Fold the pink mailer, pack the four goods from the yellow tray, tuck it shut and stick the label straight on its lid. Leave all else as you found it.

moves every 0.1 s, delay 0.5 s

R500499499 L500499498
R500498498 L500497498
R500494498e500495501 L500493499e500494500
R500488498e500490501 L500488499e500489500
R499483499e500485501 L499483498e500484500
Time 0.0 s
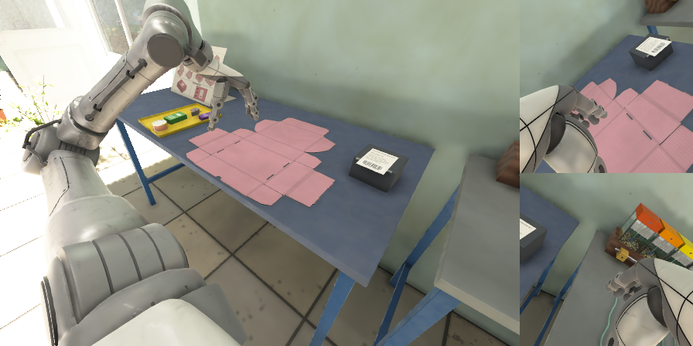C538 R600558306500600500578500562104t509490633i525612635m507613635r489613631e629517218 L484557377500600500421500438104t509510633i525388635m506387635r489387631e398561342 E552537

R499480498e500482501 L499479498e500480500
R500475499e499478501 L500474499e501476501
R500475499e499478501 L500475499e501477501
R500476498e499479501 L500476498e501478501
R500479498e500481501 L500479498e500480500
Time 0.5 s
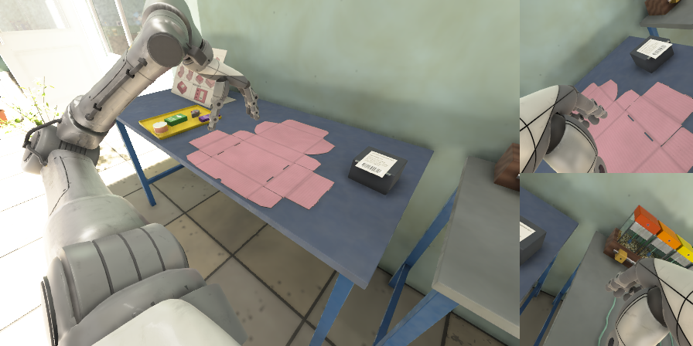C538 R600557306500600500578500562104t509490633i525612635m507613635r489613631e629518217 L484556377500600500421500438104t509510633i525388635m506387635r489387631e398562343 E552537

R500479499e500481501 L500479498e500480500
R500480499e500482502 L500480499e500480500
R500479498e500481501 L500479499e500479500
R500480498e500481501 L499479498e500480500
R499480498e500481501 L499479498e500480500
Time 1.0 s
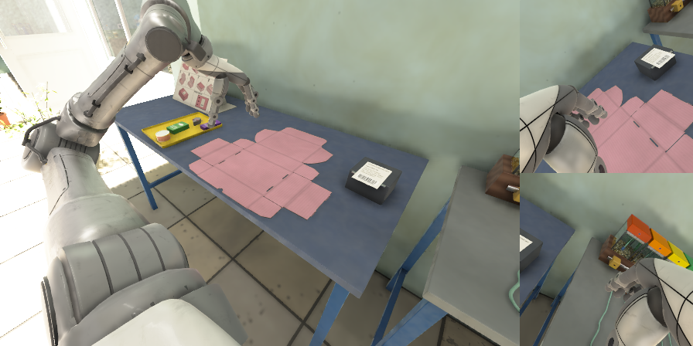C538 R600556305500600500579500562104t509490633i525612635m507613635r489613631e628517217 L484555376500600500421500438104t509510633i525388635m506387635r489387631e399561343 E552537

R499480499e500481502 L500480498e500481500
R500479499e500480502 L500479499e500479500
R500478499e500479501 L500478499e500478500
R500478498e500479501 L500477498e500478500
R500476498e500479501 L500476498e501477501
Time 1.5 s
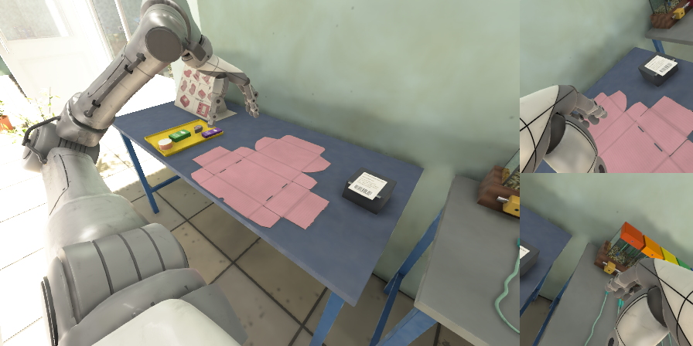C538 R600556305500600500579500562104t509490633i525612635m507613635r489613631e628517217 L484555376500600500421500438104t509510633i525388635m506387635r489387631e398561343 E552537

R500477498e500479501 L500477498e500478500
R500478498e500479501 L500477498e500478500
R499477498e500479501 L499477498e500477500
R499479498e500480501 L499478499e500478500
R500480499e500481502 L500479499e500479500
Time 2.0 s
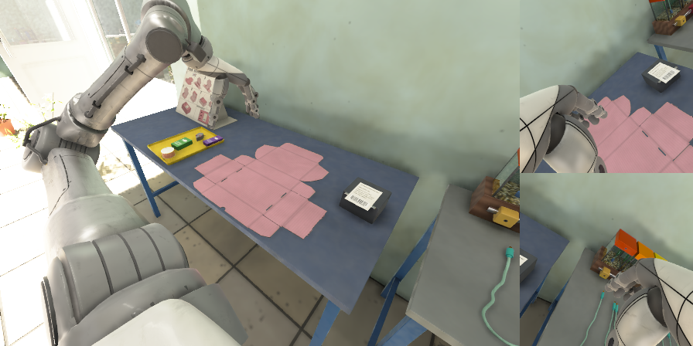C538 R600556306500600500578500562104t509490633i525612635m507613635r489613631e628517217 L484555376500600500421500438104t509510633i525388635m506387635r489387631e399561343 E552537

R500481499e500481502 L500480498e500480500
R500483498e501482501 L500483498e499482499
R500488498e501487501 L500488498e499487499
R500494498 Le499492499
hold
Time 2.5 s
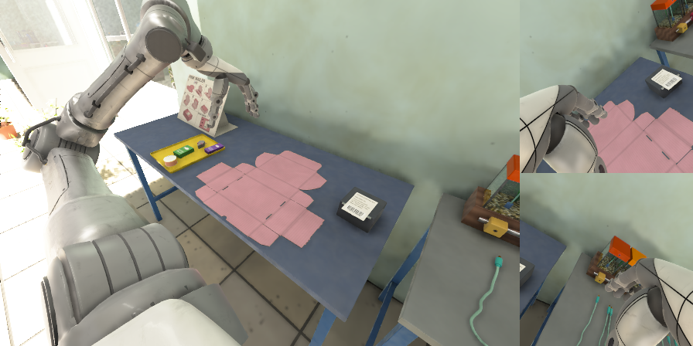C538 R600556305500600500578500562104t509490633i525612635m507613635r489613631e628517217 L484555377500600500421500438104t509510633i525388635m506387635r489387631e398561343 E552537

hold
hold
hold
B500501500
L499498498 B499505501
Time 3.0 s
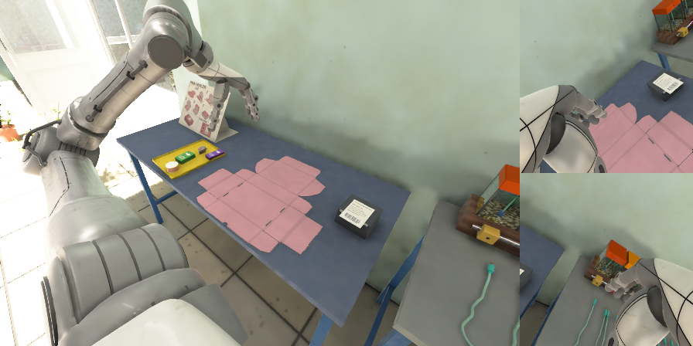C538 R600558306500600500579500562104t509490633i525612635m507613635r489613631e629517217 L484557377500600500421500438104t509510633i525388635m506387635r489387631e398561342 E552537

B498511503
B498519504
B497526505
B495533507
B494540509
B494546510
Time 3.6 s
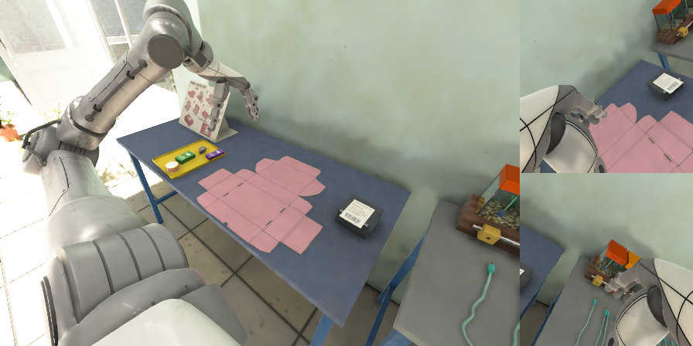C538 R600558306500600500579500562104t509490633i525612635m507613635r489613631e628517218 L484557377500600500421500438104t509510633i525388635m506387635r489387631e397561343 E552537

B493550511
B492554512
B492559512
B491562513
B491564514
